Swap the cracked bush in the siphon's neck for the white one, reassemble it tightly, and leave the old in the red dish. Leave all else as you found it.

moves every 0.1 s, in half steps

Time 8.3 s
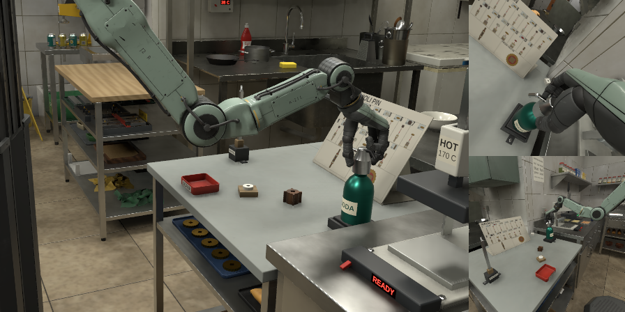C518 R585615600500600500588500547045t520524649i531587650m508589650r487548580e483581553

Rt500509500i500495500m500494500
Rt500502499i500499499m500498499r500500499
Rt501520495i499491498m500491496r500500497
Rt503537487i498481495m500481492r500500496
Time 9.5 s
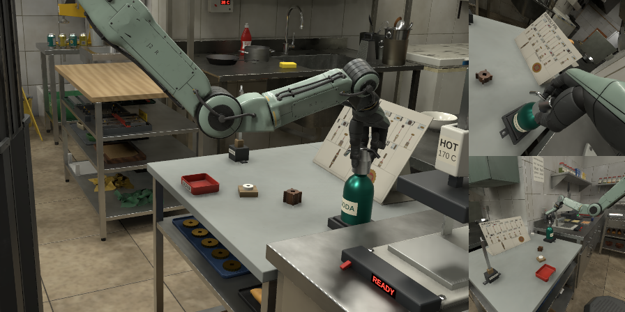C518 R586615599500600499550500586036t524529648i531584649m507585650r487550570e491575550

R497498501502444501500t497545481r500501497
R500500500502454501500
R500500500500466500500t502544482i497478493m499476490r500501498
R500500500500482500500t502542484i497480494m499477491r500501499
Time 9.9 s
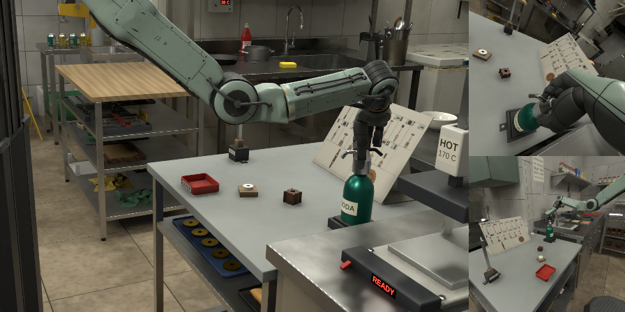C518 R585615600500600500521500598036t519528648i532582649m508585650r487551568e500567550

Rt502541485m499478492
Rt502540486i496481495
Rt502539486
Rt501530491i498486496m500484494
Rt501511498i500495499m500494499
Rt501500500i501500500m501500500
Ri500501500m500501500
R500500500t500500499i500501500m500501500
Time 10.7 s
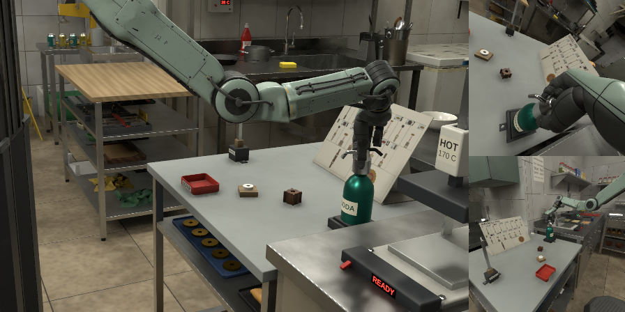C518 R585615600500600500521500598041t520525648i532584650m507587650r487551567e501566550

Ri500501500m500501500
Rt500499500i500503500m500503500
Rt500494500i499508499m500507499r500499503
Rt500491500i499511499m500509499r500498507
Rt500490500i499511500m501510500r500497508
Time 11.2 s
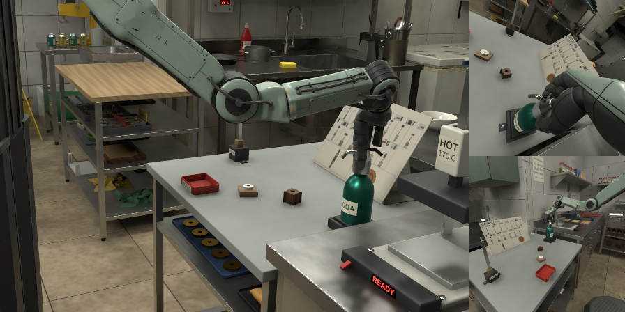C518 R585615600500600500521500598057t519518648i531593649m507595650r487550572e501566550

Rt500491500i499511500m501510500r500498508
Rt500491500i499511500m501510500
Rt500490500i500511500m500511500r500500503
Rt500489500i500511500m500511500r500500502
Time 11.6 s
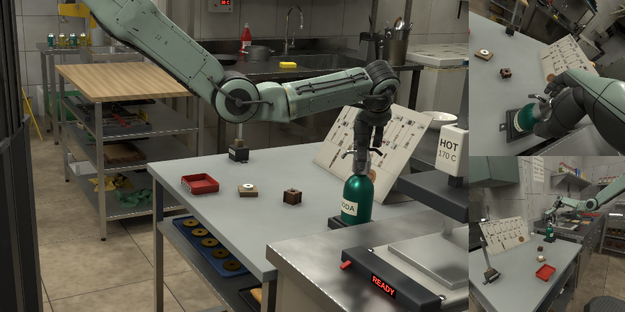C518 R585615600500600500521500598082t519507648i531607650m508608650r487548579e501566550

Rt500490500i500509500m500510500
Ri500505500m500505500
Rm500501500
hold
R502500501
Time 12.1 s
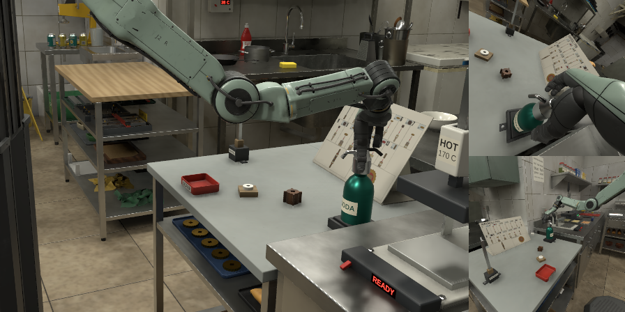C518 R585615600500600500521500598096t519498648i531614650m508614650r487548580e501566550

R518496503500506500500
R536488508500512500500
R551482519500514500500
R557482530500514500500
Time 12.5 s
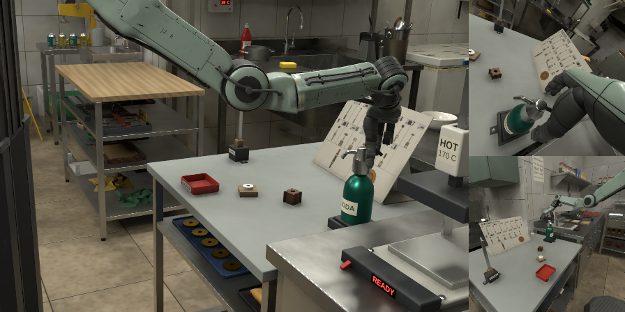C518 R594612603500600500529500596096t519498648i531614650m508614650r487548580e505560552

R550486541501514498500
R540494545501512498500
R528498551499512497500
R510496563499514497500
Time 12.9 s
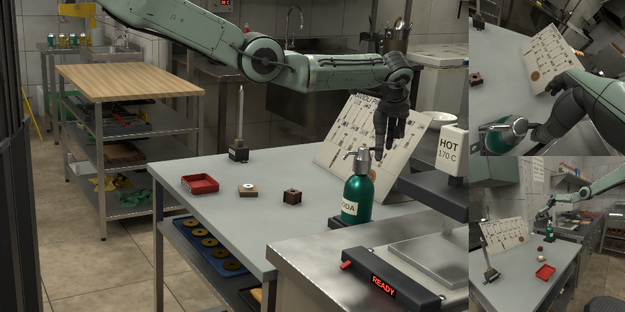C518 R602611613500600500538500592098t519497648i531614650m508614650r487548580e513546558

R490498565501514498500
R472500551501512498500t501502501
R462502534501512498500t501502501
R455500518500510500500
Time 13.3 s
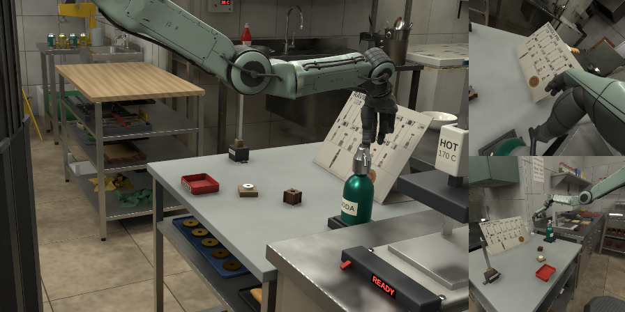C518 R595611623501600500547500588096t518499649i531614650m508614650r487548580e506554563

R452500501500510500500t502501501
R450500490500512500500
R452502469500512500500
R457500447500514500500
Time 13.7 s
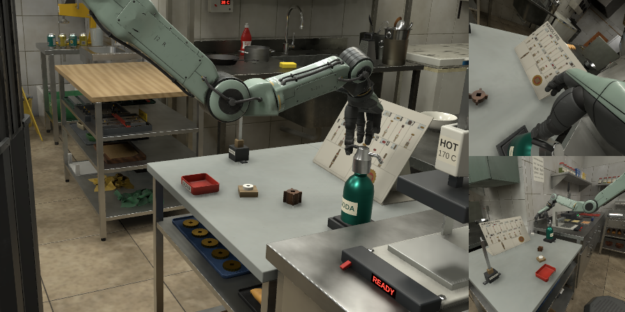C518 R585611619501600500554499584094t520501650i531614650m508614650r487548580e495569561

R476500429499514502500t501498499
R502500418499514502500t501497499
R532500424501514503500
R557500437499516502500t499497499
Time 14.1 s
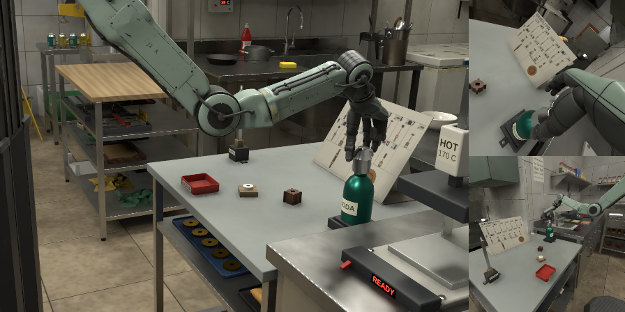C518 R587611603500600501564499577096t522499649i531614650m508614650r487548580e491575553

R575500462499516502500
R580500490500514500500t498498499
R575498518498514499500
R560496543499514497500t497500500
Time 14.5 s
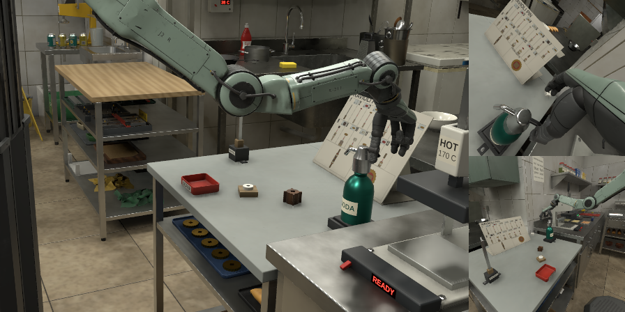C518 R604611602499600500572501569099t521496648i531614650m508614650r487548580e502563554

R537496561499514497500t497502500
R514498571499514497500t498503501
R484498569501514498500
R456498558501516498500t501503501
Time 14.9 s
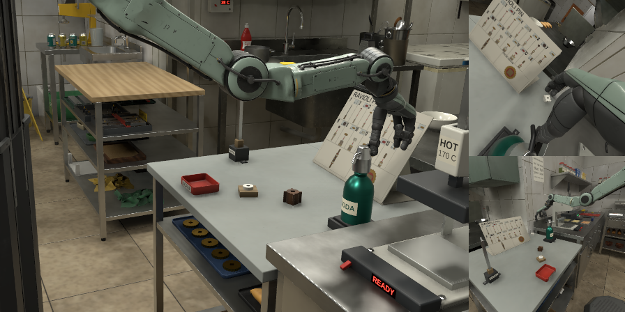C518 R604610616499600500579501561097t517498648i531614650m508614650r487548580e505557562

R440500533501516498500t502502501
R432500506501514498500t503501500
R434500481500514500500t503500500
R443500454500514500500t503499500
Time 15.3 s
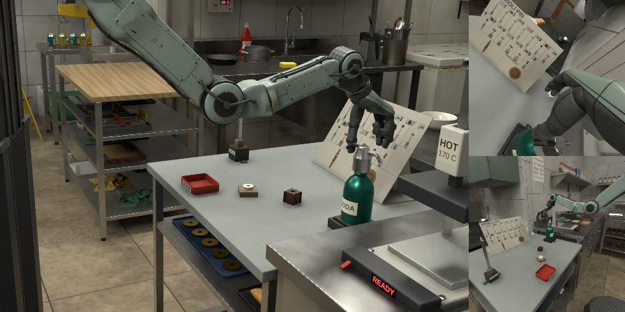C518 R591610615501600501586499552094t519501649i531614650m508614650r487548580e492571562

R461500434499514502500
R486502420499514502500t501497499
R514502419499514502500
R541500428499514502500t499497499
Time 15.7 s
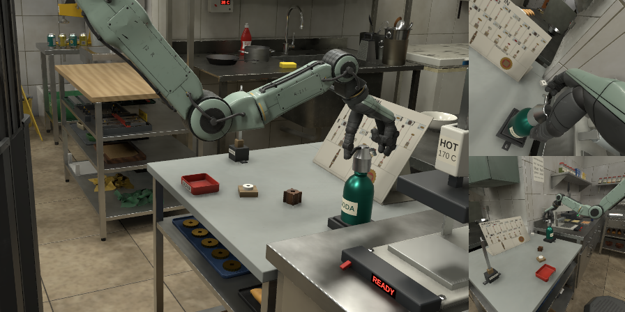C518 R590610599501600501591499542096t522499648i531614650m508614650r487548580e486578555

R563500448499514502500t498498500
R575498475497516501500
R575498503498516499500t497500500
R566498530499514497500t497502500
